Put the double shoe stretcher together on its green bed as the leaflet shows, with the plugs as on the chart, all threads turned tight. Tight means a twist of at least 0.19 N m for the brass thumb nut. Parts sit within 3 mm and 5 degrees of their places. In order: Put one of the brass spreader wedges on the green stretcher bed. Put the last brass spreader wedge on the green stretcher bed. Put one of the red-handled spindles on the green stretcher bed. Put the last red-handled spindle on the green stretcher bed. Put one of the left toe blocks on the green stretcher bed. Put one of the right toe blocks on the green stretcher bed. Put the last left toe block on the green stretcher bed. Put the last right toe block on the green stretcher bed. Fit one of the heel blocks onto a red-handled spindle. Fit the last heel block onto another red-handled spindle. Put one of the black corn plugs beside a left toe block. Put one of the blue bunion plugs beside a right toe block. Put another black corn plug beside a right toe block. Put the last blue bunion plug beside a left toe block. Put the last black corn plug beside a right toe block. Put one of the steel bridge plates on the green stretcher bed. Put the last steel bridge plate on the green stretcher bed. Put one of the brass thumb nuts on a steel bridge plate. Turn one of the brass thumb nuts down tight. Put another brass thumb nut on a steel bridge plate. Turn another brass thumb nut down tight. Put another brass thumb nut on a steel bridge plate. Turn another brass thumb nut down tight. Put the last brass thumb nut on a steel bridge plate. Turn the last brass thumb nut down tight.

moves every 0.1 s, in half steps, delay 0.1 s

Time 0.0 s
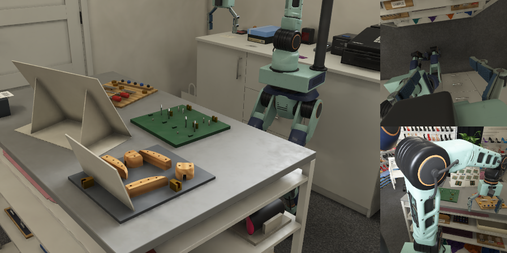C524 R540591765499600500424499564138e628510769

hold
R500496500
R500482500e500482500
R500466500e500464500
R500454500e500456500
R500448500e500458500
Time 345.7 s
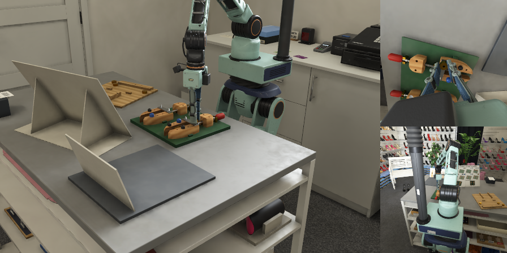C524 R505638595500600497464498407023e519517667

R499500502501590498500
R501500503501602498500
R501500503501604498500
R501500503501602498500
R501500503501604498500
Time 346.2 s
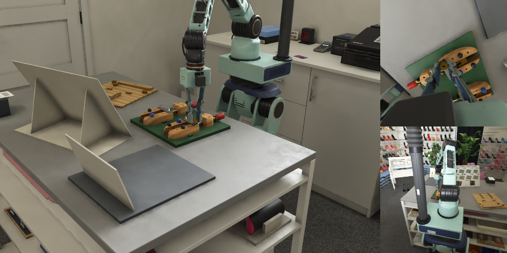C524 R504638595500600497406499465023e525515665

R502500504502604497500
R503500502502602497500
R503500502504604498500
R503500502503604499500
R503502502501602498500
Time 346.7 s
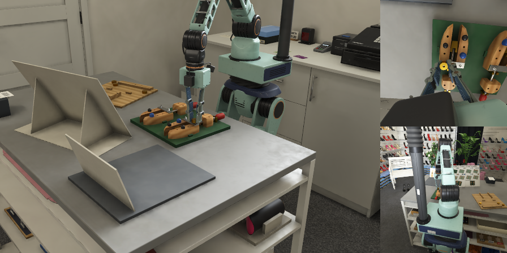C524 R504638595500600498419501558023e533514660

R505502503501602498500
R505502503501602498500
R506502502501604498500
R506502502502602497500
R506502502501604496500
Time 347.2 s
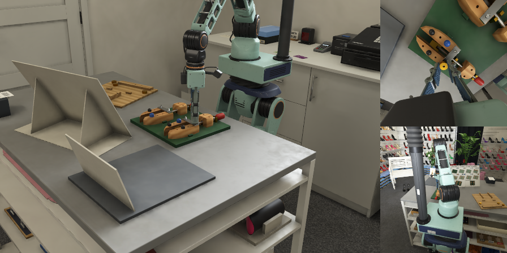C524 R504638595499600497492502600023e541514656

R506500502501602498500
R506500502501604498500
R504500501502604497500
R506500499502604497500
R506502499502604497500
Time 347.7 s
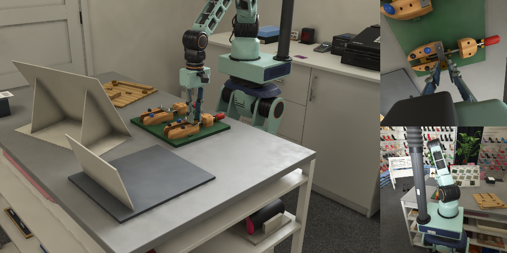C524 R504638596500600498584502554023e549516652

R506502499502604497500
R506502499502604497500
R504502501501602498500
R504502501499600497500
R503502499501586496500
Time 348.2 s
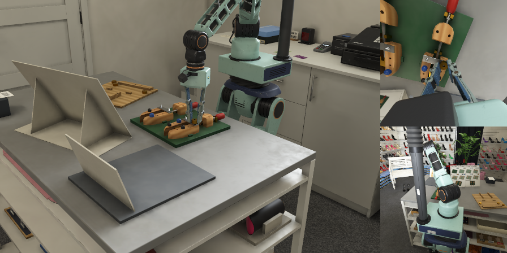C524 R504638596499600498595500470023e557519648

R503502499502546497500
R503502499501514498500
hold
hold
R503502499500500500510
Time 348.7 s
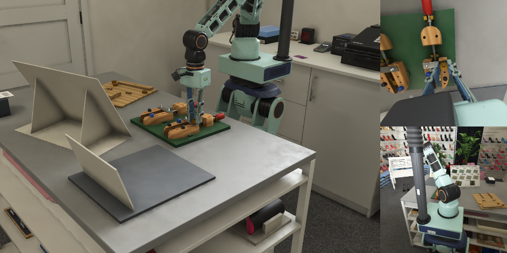C524 R504638596500600498576499435023e560521646

hold
hold
hold
R500500500500482500500
R498500499500442500500
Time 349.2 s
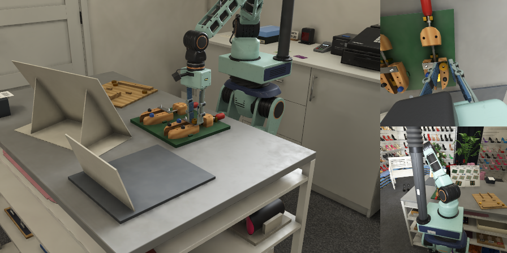C524 R505638595500600498576499435033e560521646

R498500499499410502500
R497500501499400502500
R500500500499398502500
R500500500499396502500
R500500500499394502500
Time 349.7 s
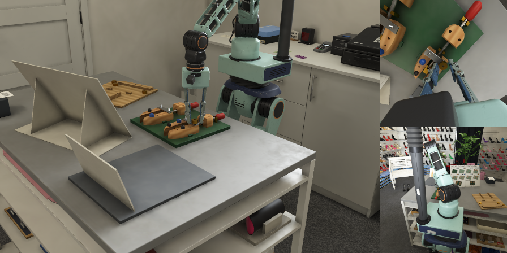C524 R504639595500600498599501517033e554518649

R500498500499398502500
R500498500499396502500
R500500500500398500500
R499500502500398500500
R500500500499398502500
